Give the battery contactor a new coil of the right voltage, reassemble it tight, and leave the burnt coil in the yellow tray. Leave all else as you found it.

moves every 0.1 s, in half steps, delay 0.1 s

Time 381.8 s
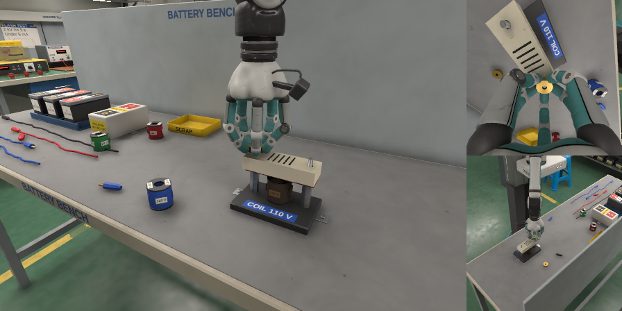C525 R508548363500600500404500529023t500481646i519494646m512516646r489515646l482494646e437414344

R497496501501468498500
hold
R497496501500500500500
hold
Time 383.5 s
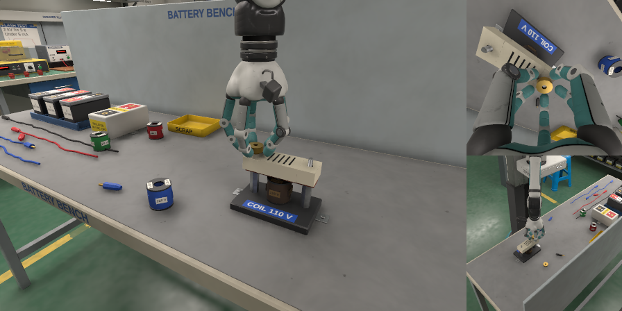C525 R508548363500600500440500580042t500471646i527491646m517523646r483523646l474492646e437414344

R498498499500602500500
R498498499500602500500
R498498499500604500500
R498498499500604500500
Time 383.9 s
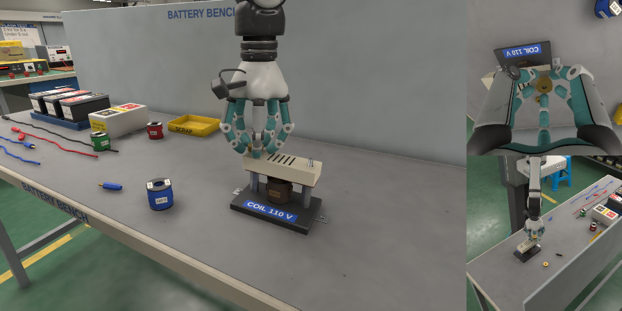C525 R508548363500600500514500599041t500472646i527491646m517523646r483523646l473491646e437414344

R496498500500602500500
R496498500500602500500
R498498499500604500500
R498498499500604500500
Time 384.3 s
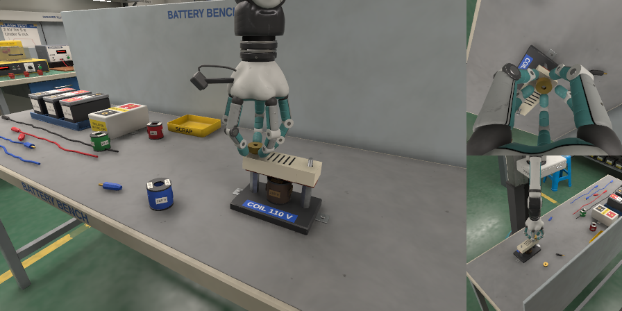C525 R508548363500600500580500560041t500472646i527491646m517523646r483523646l473491646e437414344

R498498499500602500500
R498498499500602500500
R498498499500602500500
R498498499500604500500
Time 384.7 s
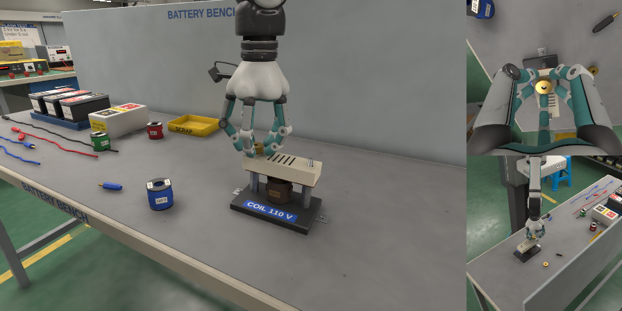C525 R508548363500600500599500485041t500472646i527491646m517523646r483523646l473491646e437415344

R498498499500604500500
R496498498500602500500
R496498498500602500500
R498498499499604497500
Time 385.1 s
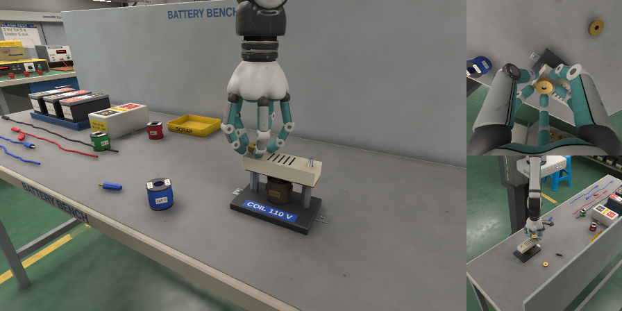C525 R508548363499600500559500419041t500472646i527491646m517523646r483523646l473491646e437415344

R498498499498604499500
R498498499500602500500
R498498499500602500500
R498498499500602500500
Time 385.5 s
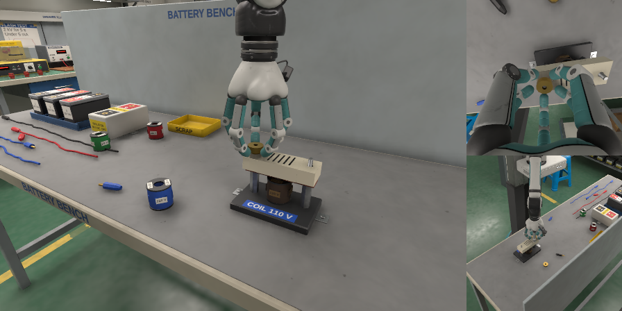C525 R508548363499600500484500401041t500472646i527491646m517523646r483523646l473491646e437415344

R498498499501602498500
R498498499501602498500
R498496499500576500500
R498496499500534500500
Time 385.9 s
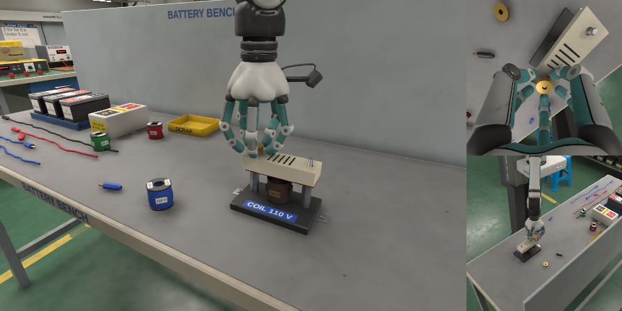C525 R508548363500600501419500441041t500472646i527491646m517523646r483523646l473491646e437414344

hold
hold
Ri501500500m500501500r500501500
Rt500503500i498501500m498498500r502498500l503501500
R498498499500498500500t500507500i495502500m496495500r504495500l506502500
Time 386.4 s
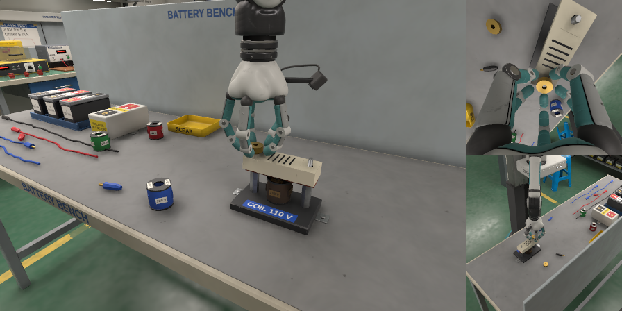C525 R508548363500600501411500454041t500472646i527491646m517523646r483523646l474491646e437414344

R498498499500496500500t500510500i491503500m495492500r506492500l509503500
R498498499500492500500t500505500i492503500m498496500r503496500l504501500
R498498499500478500500t500504500i496501500m497496500r503496500l505501500
R496498498500458500500t500502499i500500499m499499499r501498499l501500499
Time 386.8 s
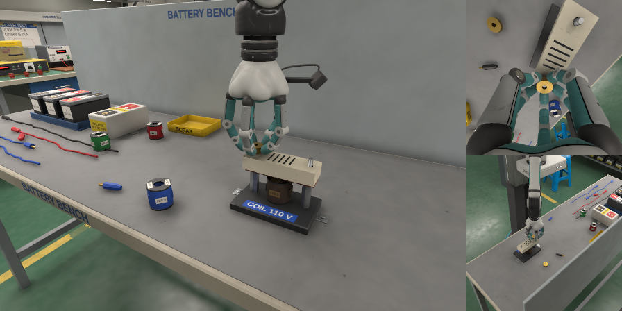C525 R508548363500600500414500449027t500479647i520494647m513518647r487518647l480494647e437414344

R496498498500430500500t500507497i493502496m495492496r507492495l509503496
R498500499500406500500t500513493i485504492m491486491r511486490l516506491
R498498499500398500500t500515492i483505491m490484490r512485489l518507490
R498498499500396500500t500515491i482505489m489483488r513483488l519507488
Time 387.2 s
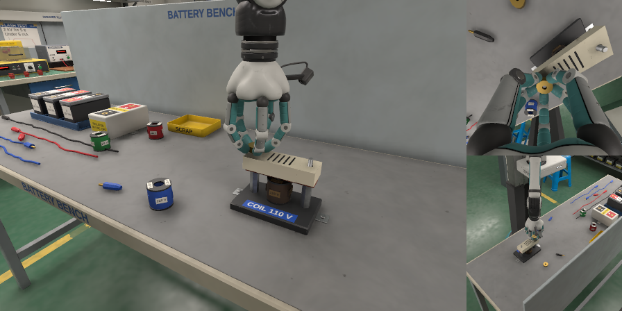C525 R508548363499600500456500410024t500480646i518494645m511517646r488517646l482494646e437415344

R498498499500394500500i483505490m489484489
R498496499500394500500t500515492
R498496499500394500500l518506489
R498496499501394498500
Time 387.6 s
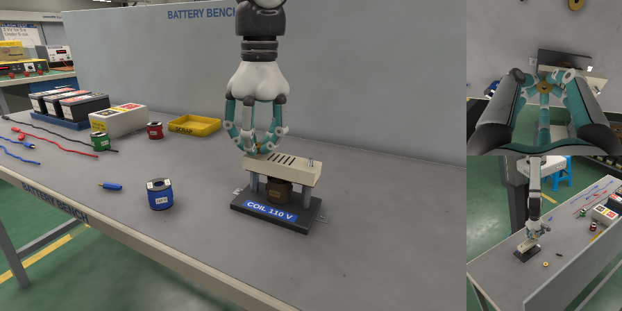C525 R508548363499600500534500406024t500481646i518494645m511516646r488517646l482494646e437415344

R498496499501396498500
R498496499500396500500
R498496499500394500500
R498496499500394500500
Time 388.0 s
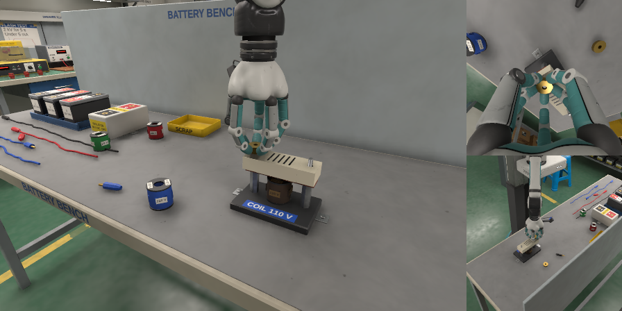C525 R508548363500600500591500460024t500481646i518494645m511516646r488517646l482494646e437414344

R500496500500394500500
R500496500500394500500i484506491m490483489r511483489
R498496499500396500500
R498496499500396500500
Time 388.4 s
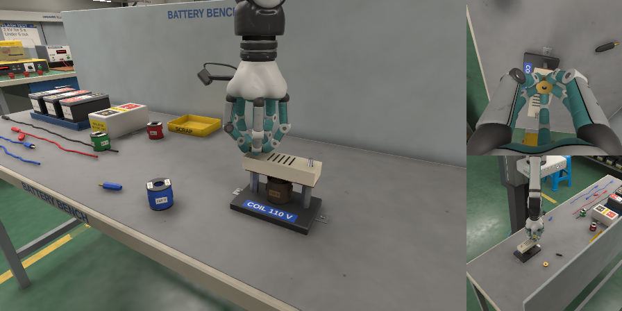C525 R508548363500600500592500538024t500481646i518494645m511516646r488516646l482494646e437414344

R500496500500394500500
R497496501500394500500
R497496501500398500500
R497496501500400500500
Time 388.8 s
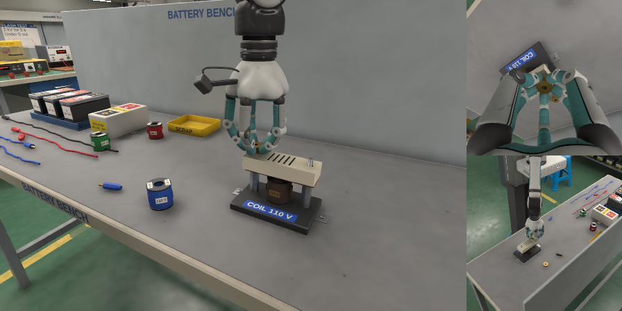C525 R508548363500600500537500593024t500480646i518494645m511516646r488516646l482494646e437414344

R497496501500398500500
R497496501500398500500
R497496501500400500500
R497496501500400500500
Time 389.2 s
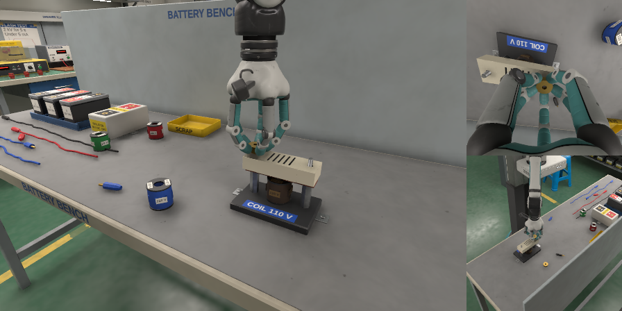C525 R508548363500600500462500592024t500480646i518494645m511516646r488516646l482494646e437414344

R497496501500400500500
R497496501502400501500m491483490l518508489
R497496501502400501500
R496496498500400500500
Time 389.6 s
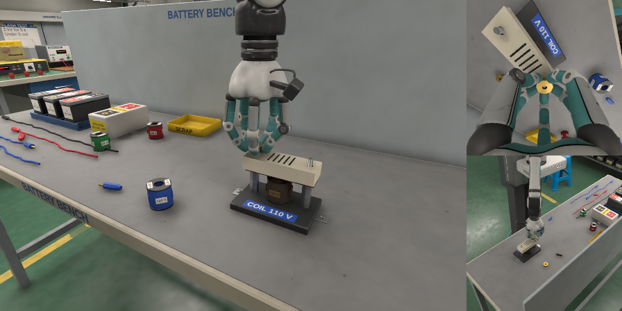C525 R508548363500600500409500540024t500480646i519494645m512516646r488516646l483494646e437414344

R496496498500422500500
R496496498500464500500
R496496498501492498500t500513493i486505492m492485491r509485491l515506491
Rt500511494i489504494m494488493r507488493l512504493
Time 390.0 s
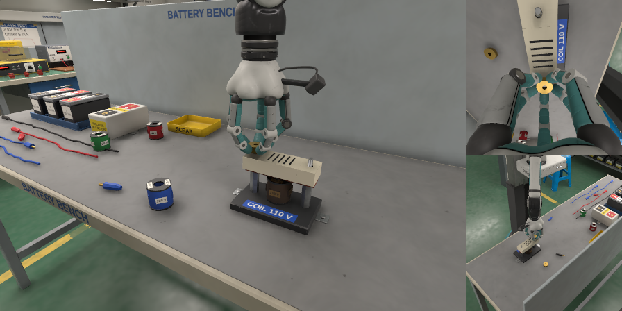C525 R508548363500600500400500497024t500481646i518494645m512516646r488516646l482495646e437414344

R498496499500500500500
Rt500513494i487505493m492486492r508486492l514505492
Rt500511494i489504494m493488493r507488493l512505493
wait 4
R498496499500502500500t500506498i495502498m497494497r504494497l507502497
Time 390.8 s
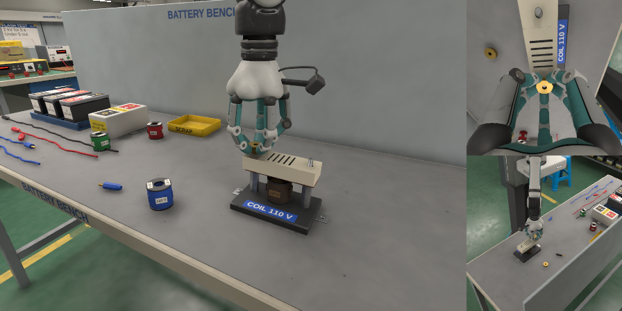C525 R508548363500600500400500497024t500480646i518493645m512516646r488517646l482494646e437414344

Rt500500501i499500500m500499500r500499500l501500500
R498496499500504500500t500499500i501500500m500501500r499500500l499500500
R498498499500510500500r500500499
R498498499500536500500t500499499i501500499m500500499r500500499l499500499
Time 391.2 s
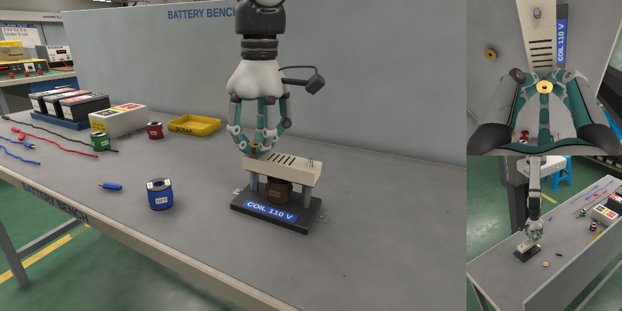C525 R508547363500600500400500500028t500479647i520493646m513518647r487518647l480494647e437414344

R498498499500566500500m501501499r499501499
R496498498500586500500t500495500i505499500m503504500r497504500l495498500
R496498498500598500500t500494500i508498500m504506500r496505500l492497500
R498498499500602500500
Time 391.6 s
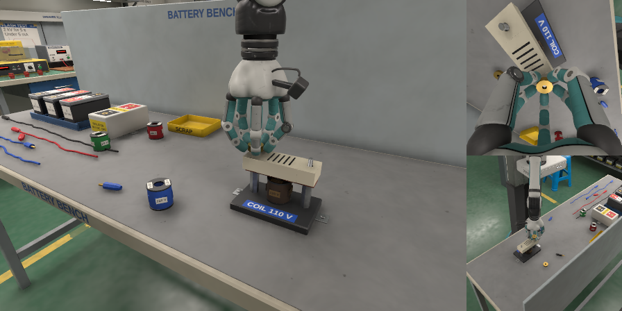C525 R508547363500600500413500550033t500476647i523492646m515520646r485520646l477493646e437414344

R498498499500602500500t500497500i503499501m501502501l497498501
R498498499500602500500i500500501
R498498499500604500500
R498498499500604500500
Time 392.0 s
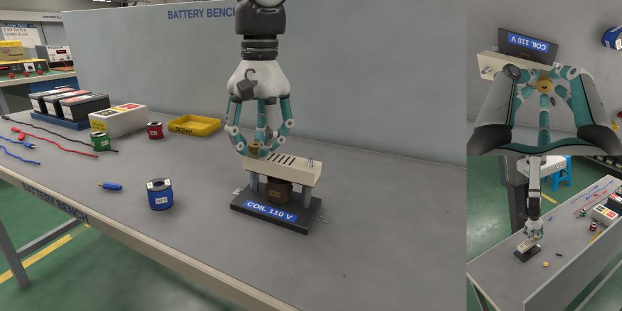C525 R508547363500600500474500597041t500472647i527491647m517523647r483523646l473491647e437414344

R498498499500602500500
R498498499498602499500
R498498499500602500500
R498498499500602500500
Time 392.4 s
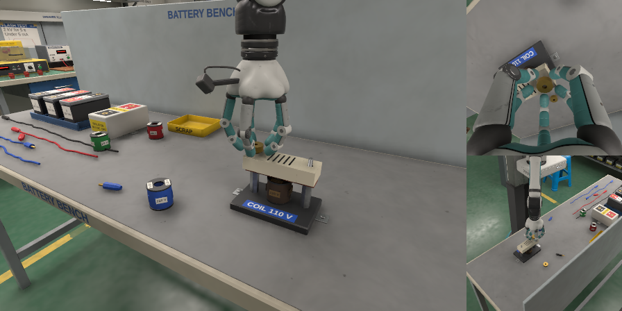C525 R508547363500600500550500586041t500472647i527491647m517523647r483523646l473491647e437414344

R496498498500602500500
R497498501500602500500
R498498499500604500500
R498498499500604500500
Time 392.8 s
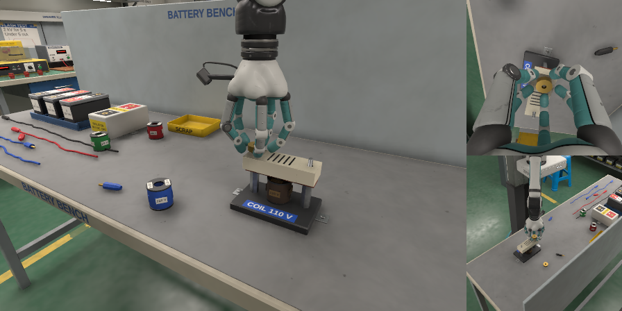C525 R508547363500600500597500526041t500472647i527491647m517523647r483523646l473491647e437414344

R498498499500602500500
R498498499500602500500
R496498498500602500500
R496498498500602500500
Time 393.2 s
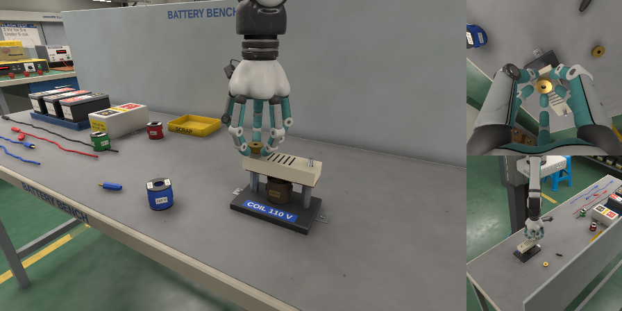C525 R508547363499600500586500450041t500472647i527491647m517523647r483523646l473491647e437414344

R498498499501602498500
R498498499501604498500
R498496499500604500500
R498496499500602500500
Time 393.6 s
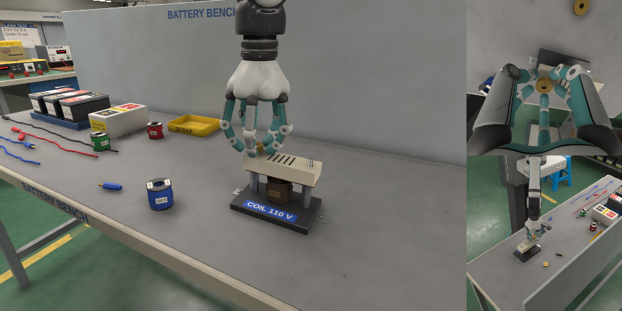C525 R508547363500600500525500403041t500472647i527491647m517523647r483523646l473491647e437414343

R498498499500602500500
R498498499500602500500
R498498499500602500500
R498498499500602500500
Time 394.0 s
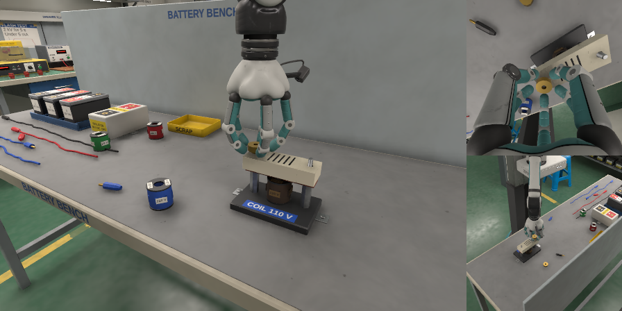C525 R508547363500600501450500414041t500472647i527491647m517523647r483523646l473491647e437414343

R498498499500596500500
R498498499500560500500
hold
hold
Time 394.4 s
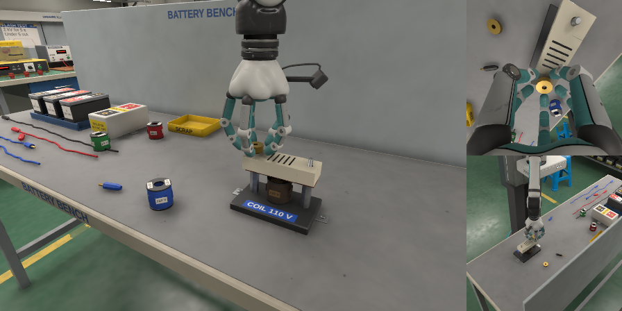C525 R508547363500600501411500454041t500472647i527491647m517523647r483523646l473491647e437414343

hold
hold
hold
R496500498
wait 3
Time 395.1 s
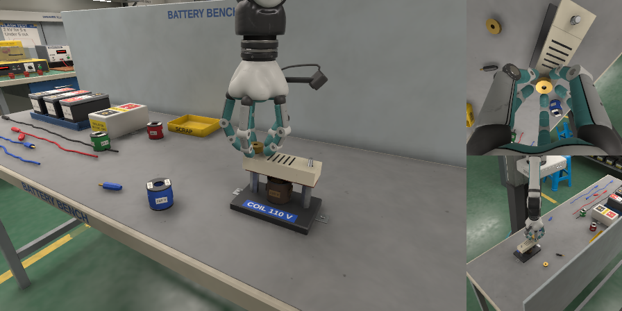C525 R508548363500600501412500453041t500472647i527491647m517523647r483523646l473491647e437414343

Rt500503500i497501500m497496500r501498501l504502500
R498498499500498500500t500507500i493503500m496495500r503495501l505502500
R498498499500496500500t500507500i495502500m496495499r505493500l506502499
R498498499500492500500t500505500i495502500m496495500r504495500l506502500
R498498499500478500500t500505500i495502500m497496500r504495500l505502500
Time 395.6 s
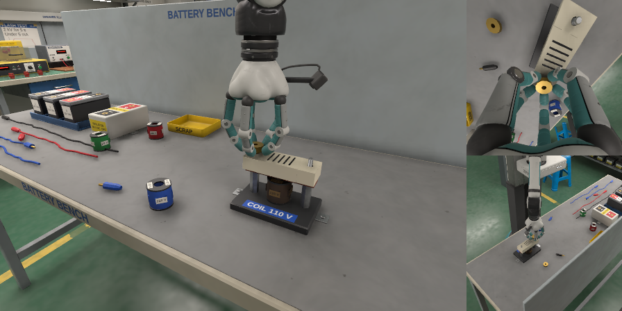C525 R508548363500600501413500451029t500478647i522493647m513518647r486518647l478493647e437414343

R498498499500460500500t500502499i496501498m498497498r503497498l504501498
R498498499500432500500t500506497i491503495m495492495r506492495l509503495
R498498499500406500500t500509495i487504493m492488492r509489492l513504492
R498496499501396498500t500510495i486504492m492488492r510488492l514505492
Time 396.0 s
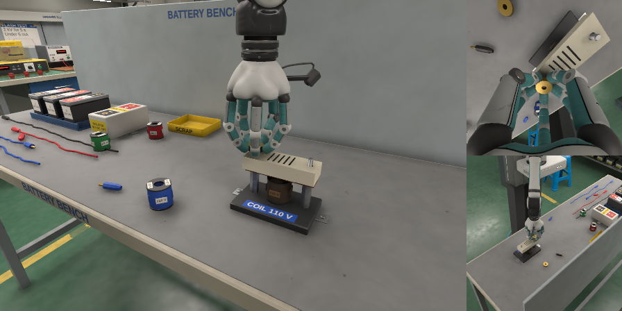C525 R508548363499600500439500421024t500480646i519494646m511516646r487516647l480493646e437415343

R498496499501396498500t500511494i484504491m491487491r511487491l516506491
R498496499500396500500t500512493i482505489m490485489r512486489l517506489
R498496499500394500500t500513492m489485489r513485488l518506489
R498494499500394500500
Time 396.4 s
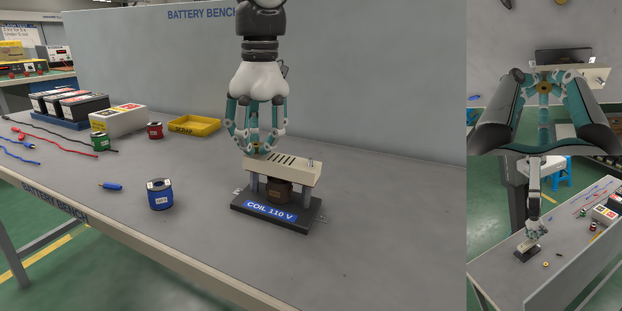C525 R508548363500600500515500401022t500481646i519494646m511515646r488515646l481494646e437415344

R498494499500396500500t500513493
R498494499500396500500
R498494499500394500500
R498494499500394500500
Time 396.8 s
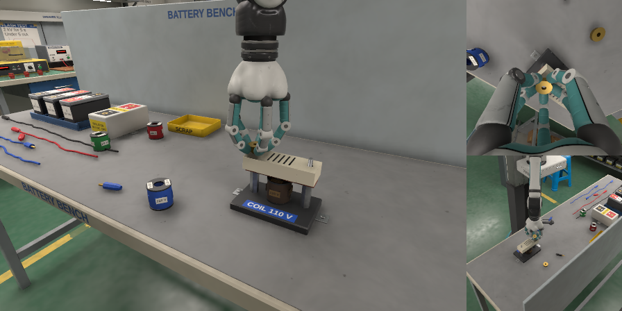C525 R508548363500600500581500442022t500481646i519494646m511515646r488515646l481494646e437415344

R498494499500394500500
R498494499500394500500
R499494497500396500500
R499494497500396500500
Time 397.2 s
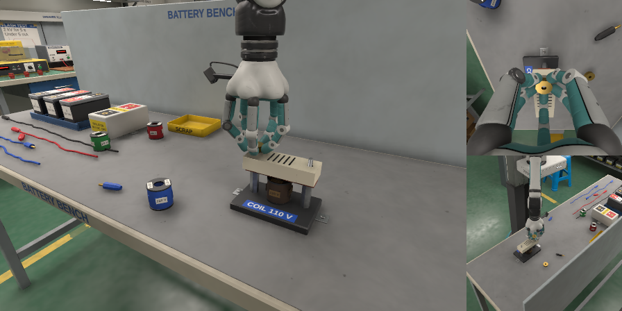C525 R508548363500600499598500519022t500481646i519494646m511515646r488515646l481494646e437414344

R499494497500394500500i481505489r513486490
R499494497500394500500
R499494497500396500500
R499494497501396498500
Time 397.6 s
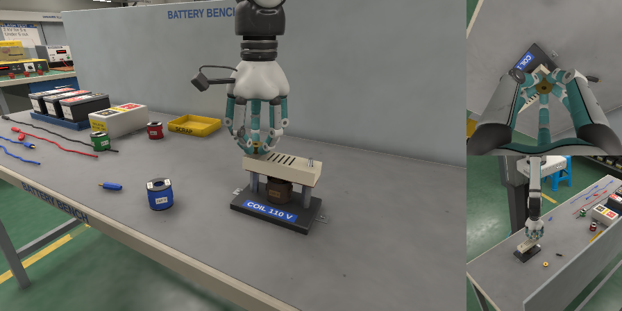C525 R508548363500600499555501584022t500481646i519494646m511515646r488516646l481494646e437414344

R498494499501394498500
R500494500500396500500
R500494500500400500500
R500494500500400500500
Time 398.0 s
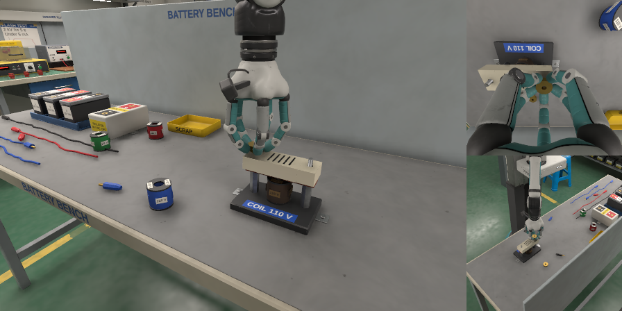C525 R508548363500600500479500598022t500481646i519494646m511515646r488516646l481494646e437414344

R499494497500400500500
R498494499501400498500
R498494499501400498500r514486489l518504490
R500494500500398500500
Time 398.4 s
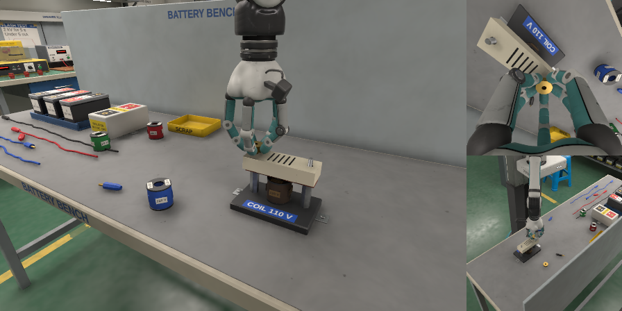C525 R508548363500600500417500556022t500481646i519494646m511515646r488516646l481494646e437414343

R500494500500398500500
R498494499500428500500
R498494499501470498500
Rt500512493i482505489m489486490r513486489l517504490
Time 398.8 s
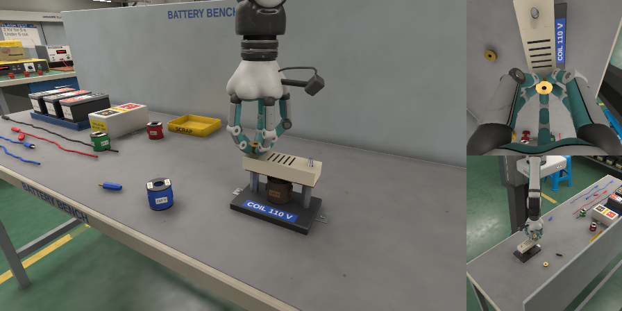C525 R508548363500600500400500498022t500481645i519494646m511515646r488516646l481494646e437414344

R498494499500500500500t500511494i484505491m490488492r512488491l515503492
Rt500508496i487504493m492491494r510491493l512502494
Ri488503494m493492495r509491494l511502495
Rt500504498i494501497m497496497r504496497l505501497
R498496499500502500500t500500499i499500500m500499500r500499500l500500499
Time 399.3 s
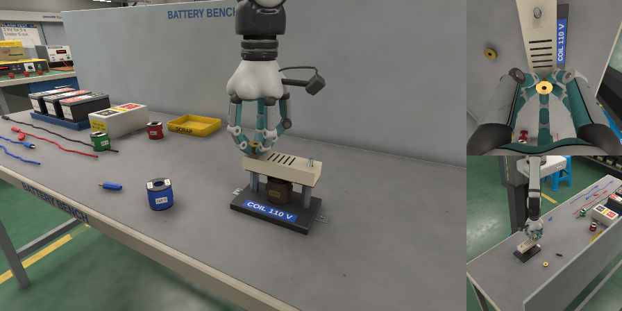C525 R508547363500600500400500498023t500481646i519494646m511516646r488516646l481494646e437414344

R498496499500504500500t500499500i500499500m500500499r500500499l500500499
R498496499500506500500i501500500r500500499l500499500
R498496499500528500500t500499500i501500499m500500499r500500499l500499500
R498498499500558500500t500498500i501499499m501501500r499501500l499499500
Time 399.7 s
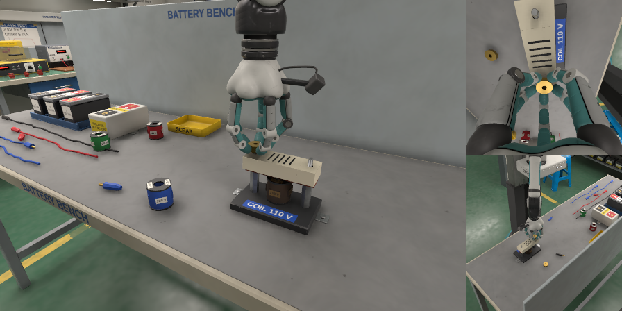C525 R508547363500600500400500503027t500479646i521493647m513517646r487518646l479493646e437414344

R498498499500582500500t500494500i505498500m503505500r496505500l494498500
R497498501500594500500m503506500r496506500
R496498500500600500500t500495501i505499501m503506500r497504500
R496498498498602499500m502503501
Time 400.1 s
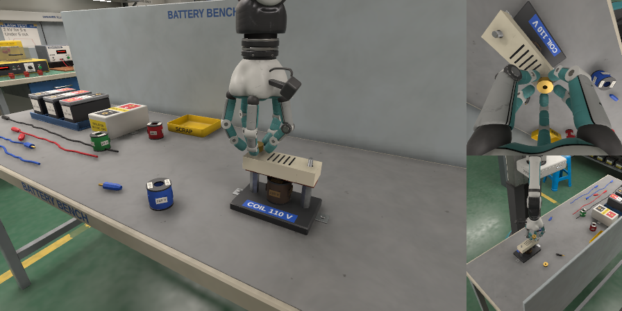C525 R508547363500600500422500562038t500474646i525492646m516522646r484522646l474492646e437414343

R498498499498602499500m500501500
R498498499500602500500t500499500
R498498499500604500500
R498498499500604500500m500499500
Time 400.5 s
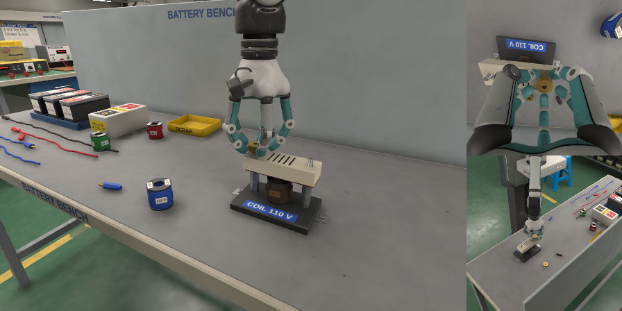C525 R508547363500600500488500599041t500472647i527492647m517524646r483523646l473491646e437414344

R498498499500602500500
R496498498500602500500
R496498498500602500500
R498498499501602498500
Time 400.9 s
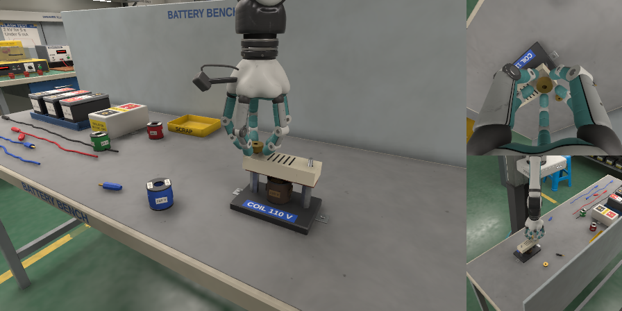C525 R508547363500600500562500578041t500472647i527492647m517523646r483523646l473491646e437414344

R498498499501602498500
R498498499500602500500
R498498499500604500500
R498498499500604500500
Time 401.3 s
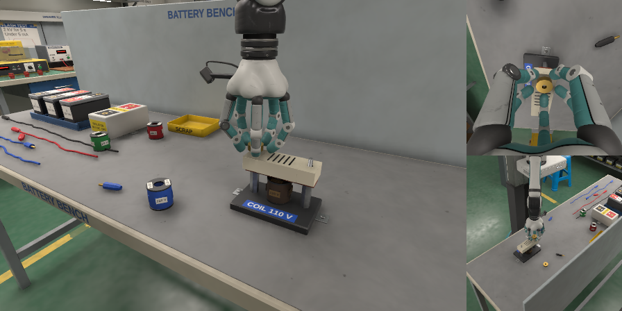C525 R508547363500600500599500512041t500472647i527492647m517523646r483523646l473491646e437414344

R498498499500602500500
R498498499500602500500
R498498499500602500500
R498498499500602500500
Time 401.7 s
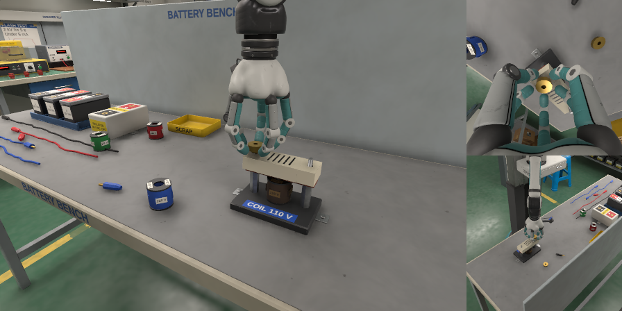C525 R508547363500600500578500438041t500472647i527492647m517523646r483523646l473491646e437414344

R498498499500602500500
R498498499501602498500
R496498498501602498500
R496498498500604500500
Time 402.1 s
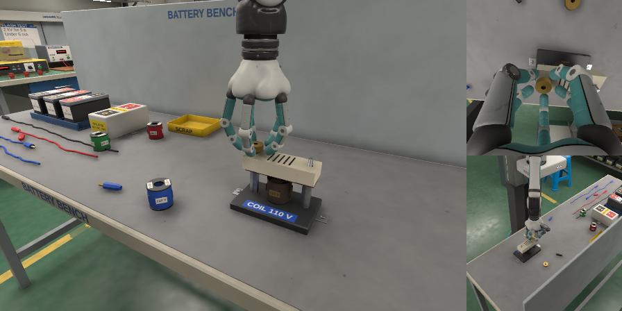C525 R508547363500600500512500401041t500472647i527492647m517523646r483523646l473491646e437414344

R498498499500604500500
R497498501500602500500
R497498501500602500500
R498496499500600500500
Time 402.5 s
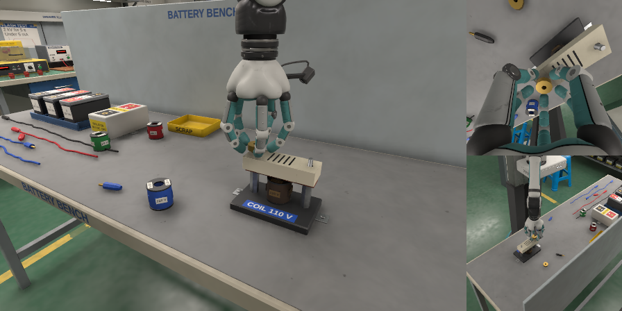C525 R508547363500600500438500422041t500472647i527492647m517523646r483523646l473491646e437414343

R498496499500570500500
R498498499500530500500
hold
hold
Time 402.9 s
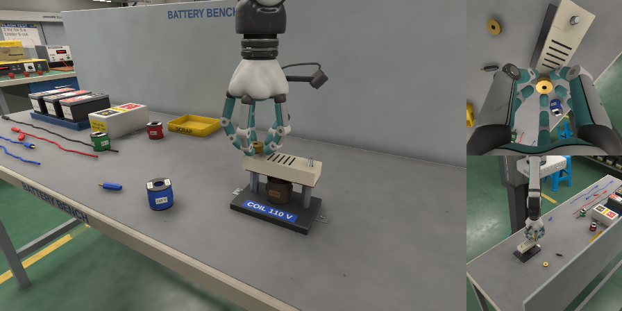C525 R508547363500600501411500454041t500472647i527492647m517523646r483523646l473491646e437414343

Ri499500500
R496498498500496500500t500504500i496501500m498497500r502497500l503501500
R496498498500494500500t500507500i495501500m496494500r504495500l506502500
R498498499500492500500t500505500i495502500m494492500r506492500l509503500
R498498499500478500500t500505500i495502500m497496500r503497500l504501500
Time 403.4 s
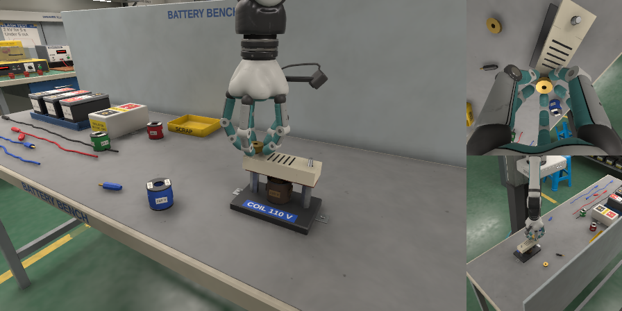C525 R508547363500600500412500452035t500475647i524492647m515521647r484521646l475492646e437414343

R498498499500460500500t500505500i495502500m497496500r503496500l504501500
R498498499500432500500t500501499i497501499m498497498r502498499l502501499
R498498499500406500500t500506497i491502495m493490494r507491495l510504495
R498498499501396498500t500511493i484504489m489485489r511486489l517507489
